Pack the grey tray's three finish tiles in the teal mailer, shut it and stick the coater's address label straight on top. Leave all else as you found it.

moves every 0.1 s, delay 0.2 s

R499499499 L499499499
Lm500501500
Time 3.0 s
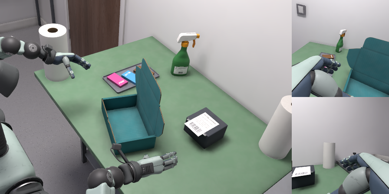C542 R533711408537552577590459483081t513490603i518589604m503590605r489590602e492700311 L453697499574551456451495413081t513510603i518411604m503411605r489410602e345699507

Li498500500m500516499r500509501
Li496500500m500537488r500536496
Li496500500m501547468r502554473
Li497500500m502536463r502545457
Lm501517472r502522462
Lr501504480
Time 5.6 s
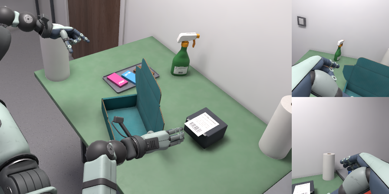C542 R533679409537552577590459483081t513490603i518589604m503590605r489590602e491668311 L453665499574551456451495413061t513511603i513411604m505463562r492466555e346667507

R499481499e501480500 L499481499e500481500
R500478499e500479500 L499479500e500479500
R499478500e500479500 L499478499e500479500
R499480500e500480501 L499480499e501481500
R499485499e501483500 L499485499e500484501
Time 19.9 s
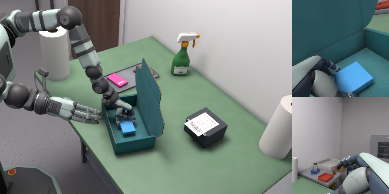C542 R475664409577552538561460432081t513490603i518589604m503590605r489590602e382652357 L505751479514587453405500470034t512492604i511430605m505462553r492464547e441652519

L498503502t500499500i500499500
Lt500501500
hold
Lt500501500i499499500
Li499498500
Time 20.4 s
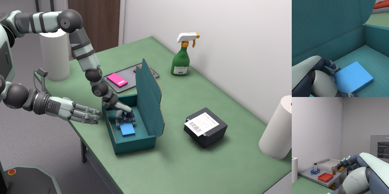C542 R475664409577552538561460432081t513490603i518589604m503590605r489590602e383652357 L505752479516587453405501470037t513495604i512429605m505462553r492464547e441654519

Lt500504500i499494500
Lt500508500i500489500m500501504r500501504
Lt500508500i500486499m500502506r500502505
Lt500505500i500487498m500501507r500502506
Lt500501500i500491498m500500505r500501505
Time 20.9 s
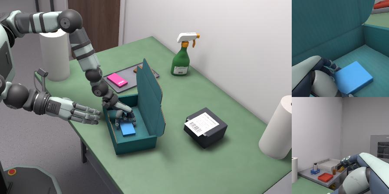C542 R474664409577551538561460432081t513490603i518589604m503590605r489590602e383652357 L505752479515587453405501470049t513503604i512417605m505464557r492466551e441654519

Li501500500m500499504
Li500505501r500500503
L498501501t499496501i500509502m500500501r500499501
Lt499500500i500504501r500499501
hold
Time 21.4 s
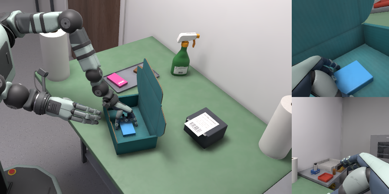C542 R475664409577551538561460432081t513490603i518589604m503590605r489590602e383652357 L505752479515587453405500470049t513502605i513417605m505463562r492466555e441654519

Li500502500
L498498501
L497491501i500502500
L497477502
L497463503
L495455506i500499500
L493453512
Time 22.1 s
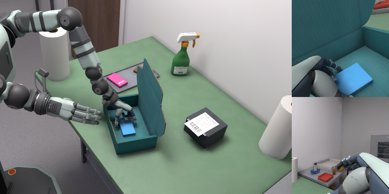C542 R475664409577552538561460432081t513490603i518589604m503590605r489590602e383652357 L505746479515587453405500470048t512503605i513420605m505463562r492466556e439646521

L489463524
L485480538
L483493548
L482497550t501500500
L481498550
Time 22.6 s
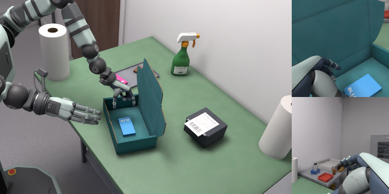C542 R475664409577551538561460432081t513490603i518589604m503590605r489590602e383652357 L500728492515587453405500470049t512503605i513419605m505463562r492466556e431631534

L481498550
L481498549499499500500
L482498549
L483500550500497500500t500498500i500502500
L484504550500492500500t500493501i500507501m500500499r500500499
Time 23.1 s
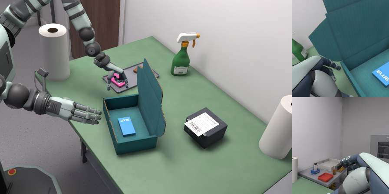C542 R475664409577552538561460432081t513490603i518589604m503590605r489590602e382652357 L491727520515587453405500469049t513503605i513419605m505463562r492466556e424627556

L486507548500488500500t500499500i500502500m500500501r500501500
L489509546500485500500i500499500
L492510542500483500500m500500501
L493511539500482500500
L494511535501482500500
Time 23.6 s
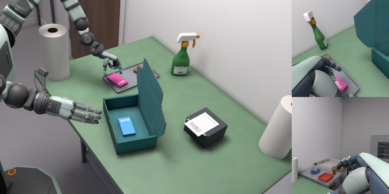C542 R475664409577552538561460432081t513490603i518589604m503590605r489590602e382652357 L484731546524587457413500451046t513500605i513421606m505463563r492467556e418629569

L494510532501483500500
L495508525500487500500
L496505517500491500500
L498502510500495500500
hold
